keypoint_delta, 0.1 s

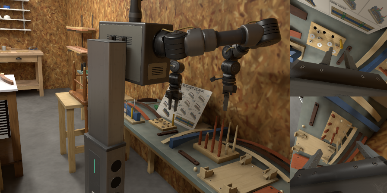R 454 385 1281, 0 100 0, 30 0 95, 110. L 214 526 1605, 0 100 0, 70 0 -71, 36. Base. Camera 667, 1 27 96, 100 -5 0

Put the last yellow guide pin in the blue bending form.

R499499501 L510501496501500501501500501 B500500500
